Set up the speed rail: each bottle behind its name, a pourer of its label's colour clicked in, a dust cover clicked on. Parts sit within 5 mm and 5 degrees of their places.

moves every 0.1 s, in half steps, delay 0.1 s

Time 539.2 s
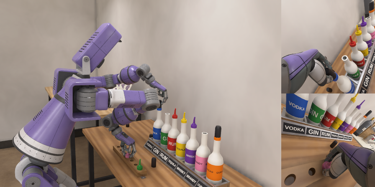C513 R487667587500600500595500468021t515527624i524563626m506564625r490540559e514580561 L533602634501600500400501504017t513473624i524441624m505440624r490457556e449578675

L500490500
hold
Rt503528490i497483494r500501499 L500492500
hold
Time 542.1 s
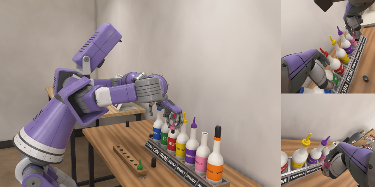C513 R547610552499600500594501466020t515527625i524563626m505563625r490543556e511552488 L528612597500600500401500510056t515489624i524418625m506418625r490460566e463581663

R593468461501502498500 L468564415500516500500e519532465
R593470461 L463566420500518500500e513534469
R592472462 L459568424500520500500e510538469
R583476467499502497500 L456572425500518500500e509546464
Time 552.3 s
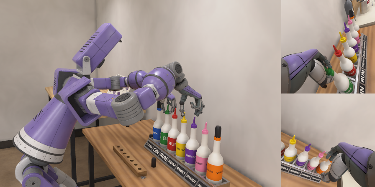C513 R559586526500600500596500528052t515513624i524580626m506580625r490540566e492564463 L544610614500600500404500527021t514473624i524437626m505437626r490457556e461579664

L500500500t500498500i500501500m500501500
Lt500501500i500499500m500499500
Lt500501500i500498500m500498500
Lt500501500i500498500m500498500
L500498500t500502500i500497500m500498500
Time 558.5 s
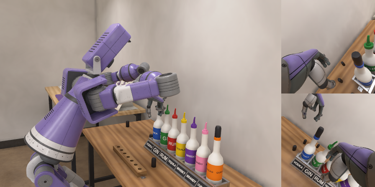C513 R523612603500600499586500552052t515513624i524580626m506580625r490540566e533552522 L533602660500600500400500492052t515487624i523419626m506419625r490460566e444577689

R452534590502494501500e498514611
R455536589502494501500e490522607
R464542585502492501500e486524594
R476548582500492500500e485530582
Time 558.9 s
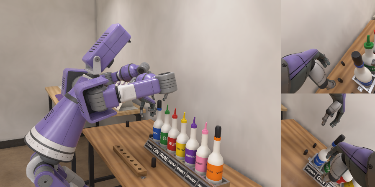C513 R512620624500600499583501556052t515513625i524580626m506580625r490540566e532557551 L533602660500600500400500492052t515487624i523419626m506419625r490460566e444576689

R492556579500492500500
R508560573503494499500
R524570568503494499500
R535576565502494501500
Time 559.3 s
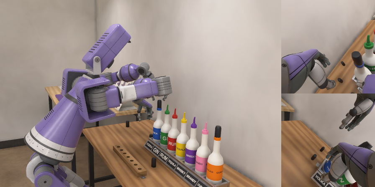C513 R510631639500600499580501560052t515513624i524580626m506580625r490540566e529563562 L533602660500600500400500492052t515487624i523419626m506419625r490460566e444577689

R540578563500492500500
R539578560501492498500
R536568552503494499500
R530556542503496499500
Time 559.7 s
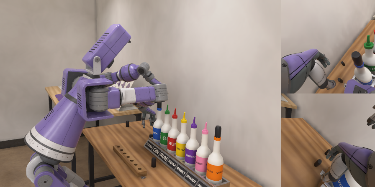C513 R517647653499600499577501564052t515513625i524580626m506580625r490540566e525574570 L533602660500600500400500492052t515487624i523419626m506419625r490460566e444577689

R526544533e482542518
R518530522501498498500e487542509
R510516512
hold
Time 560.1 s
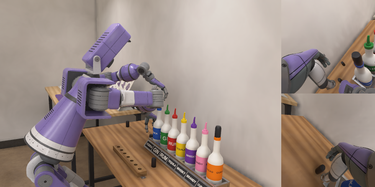C513 R522656660500600499575501566052t515513624i524580626m506580625r490540566e521583575 L533602660500600500400500492052t515487624i523419626m506419625r490460566e444576689

R503500499
hold
hold
R500500500
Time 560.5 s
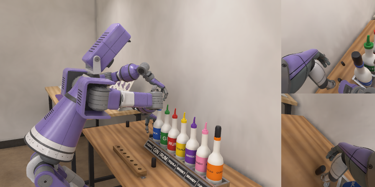C513 R522657661500600500575500566052t515513625i524580626m506580625r490540566e521584575 L533602660500600500400500492052t515487624i523419626m506419625r490460566e444577689

R500506500t500505500i500495500m500495500e499512497
R500520500e497530492
R500534500t500505500i500495500m500495500e493546492
R500542500t500504500i500494500m500495500e489550495
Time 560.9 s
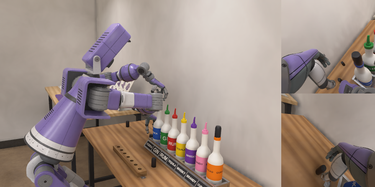C513 R522660661500600500575500566043t515517625i524576626m506576625r490540566e521590574 L533602660500600500400500492052t515487624i523419626m506419625r490460566e444577689

R500540500t500504500i500494500m500495500e488548494
R500530500t500504500i500494500m500495500e489536495
R500518500t500504500i500494500m500495500e493522496
Rt500505500i500494500m500495500
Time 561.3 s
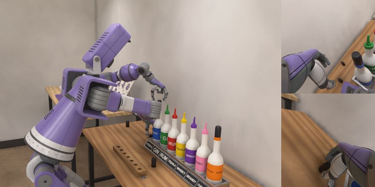C513 R523667661500600499575500566032t515522625i524569626m506570625r490540566e518598573 L533602660500600500400500492052t515487624i523419626m506419625r490460566e444577689

R499502502t500505500i500494500m500495500
Rt500505500i500494500m500495500
Rt500505500i500494500m500495500
Rt500500499i500499500m500495500
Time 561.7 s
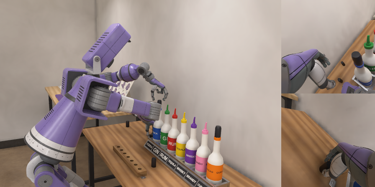C513 R522668661500600500575500566022t515526625i524563626m506564625r490540566e518598573 L533602660500600500400500492052t515487624i523419626m506419625r490460566e444577689

Rt500502499i499497499m500499500
Rt501513497i498493498m500496498r500500499
Rt502523493i498489496m500493496r500500497
Rt502527491i498487495m500490495
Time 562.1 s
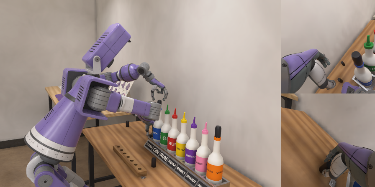C513 R522668661500600500575500566020t515526624i524562626m506562625r490540566e518598573 L533602660500600500400500492052t515487624i523419626m506419625r490460566e444577689

Rt502525492i498486495r500500497
Rr500500497
hold
Rr500500497
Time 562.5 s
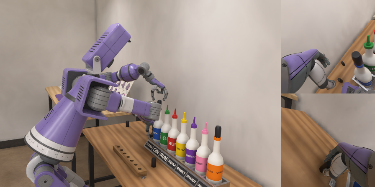C513 R522668661500600500575500566018t515528624i525561626m507562625r490540561e518598573 L533602660500600500400500492052t515487624i523419626m506419625r490460566e444577689

hold
Rt503524492r500501497 L496504504
L488512514500498500500
R500494500 L478522529500496500500
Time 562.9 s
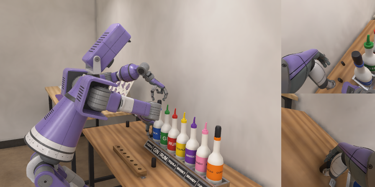C513 R522668661500600500575500566018t515528624i525561626m507562625r490541558e518598573 L533603660500600500400500492052t515487624i523419626m506419625r490460566e444577689

R500486500r500501499 L469532543500492500500
R500476500 L459542555500492500500
R500470500 L449552566500490500500
R501464498r500501499 L442556574500488500500
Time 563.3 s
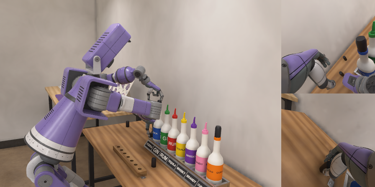C513 R523663661500600500575500566018t515528624i525561626m507562625r490542557e519596573 L524612672500600500401500485052t515487624i523419626m506419625r490460566e431581693

R502456496 L442556574500488500500
R507442495 L440560575500488500500
R508434493 L441558576500488500500e424498504
R510420489 L441558576500488500500e430492501
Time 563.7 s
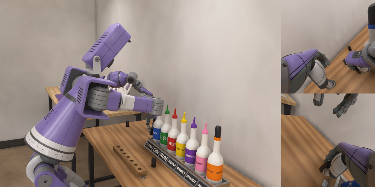C513 R523654660500600500575500566018t515528624i525561626m507562625r490543556e522591571 L513622685500600500402500478052t515487624i523419626m506419625r490460566e418583695

R512402486 L441558576500488500500
R514390485t504526491i497486495m499489495 L442558574500490500500
R514388485499502502500t504527490i497485495m499488495 L441558576500488500500
R513390487 L442558574500488500500
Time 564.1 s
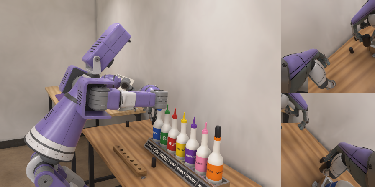C513 R526630657500600500575500566018t515528624i525561626m506562625r490543556e527577567 L499636703500600500405500469052t515487624i523419626m506419625r490460566e401581694

R513390487 L442558574500488500500
R514388485 L442558574500488500500
R514388485500502500500 L442558574502488501500
R516394481 L447554569502490501500
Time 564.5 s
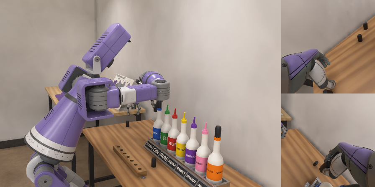C513 R529610654500600500576500565017t515529624i525561626m506562625r490543556e528568564 L489647717500600499408500462052t515487624i523419626m506419625r490460566e396581693

R519400476498502499500 L454546560500490500500
R523412464498504499500 L463536546500492500500
R526426453500504500500 L473526536500494500500
R534446437500506500500 L484516523
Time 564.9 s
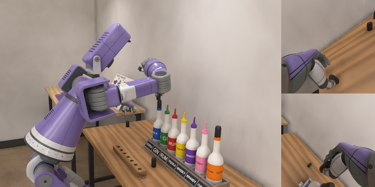C513 R533590648500600500577500564017t516529624i525561626m506562625r490543556e528557560 L480656729500600499410500456052t515487624i523419626m506419625r490460566e393581692

R540464422500506500500 L494506508
R543478412499508502500
R547488403499508502500
R549494399500508500500 L500500500
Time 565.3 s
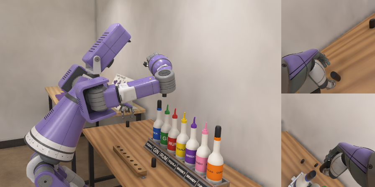C513 R541583631500600500580500560017t516529624i525561626m506562625r490543556e532553546 L478657731500600499411500455052t515487624i523419626m506419625r490460566e393582692

R549498399500508500500
R547500398498508499500
R545502397497508501500
R543504396499508502500
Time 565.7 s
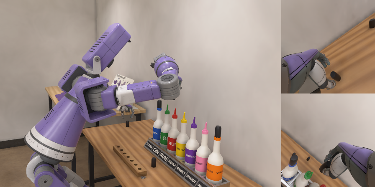C513 R553582607500600500584500554017t516529624i525561626m506562625r490543556e533557521 L478657731500600499411500455052t515487624i523419626m506419625r490460566e393582692

R542508396500508500500
R542512396500508500500
R541512393498508499500t504526491i496484494
R541512393497508501500
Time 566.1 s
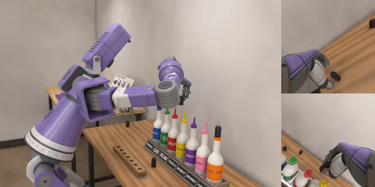C513 R560584587500600500587500550017t516529624i525561626m506562625r490543556e531560506 L478657731500600499411500455052t515487624i523419626m506419625r490460566e393582692

R539512396499508502500
R536512402500508500500
R532512415500506500500
R525508434498504499500
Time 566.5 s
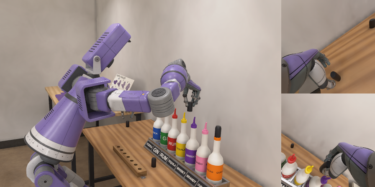C513 R568587566500600500589500545018t517528624i524562626m506561625r490543556e523564490 L478657731500600499411500455052t515487624i523419626m506419625r490460566e393582692

R520506452498504499500
R513504471t501527491
hold
hold
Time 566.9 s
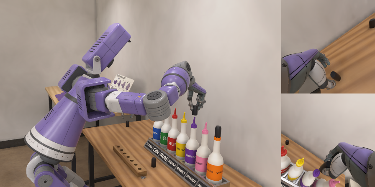C513 R572588557500600499590500543018t516528624i524561626m506561625r490543556e519566483 L478657731500600499411500455052t515487624i523419626m506419625r490460566e393582692

hold
R500500500
R500502500 L500502500t500497500i500503500m500502500
R499508502 L502514501t500495500i500505500m500505500
R497520505 L502528501i500505500
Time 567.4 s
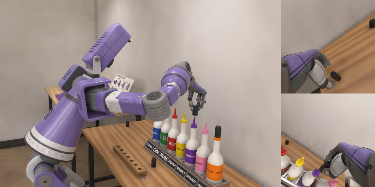C513 R572588557500600499590500543018t516528625i524561626m506561625r490543556e519566483 L478657731500600500411500455050t515485624i523421626m506420625r490460566e393582692

R498532504 L502540501t500496500i500505500m500505500
R499542502 L502544501t500497500i500505500m500504500
R500544500502500501500 L502538501t500497500i500505500m500504500
R500538500 L502526501t500497500i500505500m500504500
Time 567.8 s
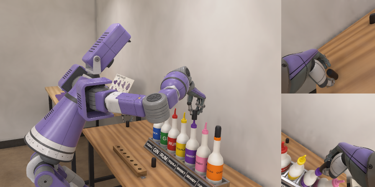C513 R571595558500600499590500543018t516528625i524561626m506561625r490543556e518568482 L479666731500600499411500455039t515481624i523427626m506427625r490460566e396585692

R500528500 L500512500t500497500i500506500m500504500
R498520499 Lt500496500i500506500m500504500
Li500506500m500504500
R500502500 Lt499496500i500506500m500504500
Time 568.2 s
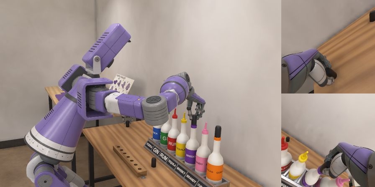C513 R571600558500600500590500543018t516528625i524561626m506561625r490543556e517570481 L479668731500600499411500455029t516477624i523435626m506432625r490460566e397587692

Lt499496500i500506500m500504500
Lt500496500i500506499m500504500
R500502500t501529489i497483493m499488494 Lt500501500i500501499m500504500
R500510500t501530488i497482493m499487494 Lm500504500
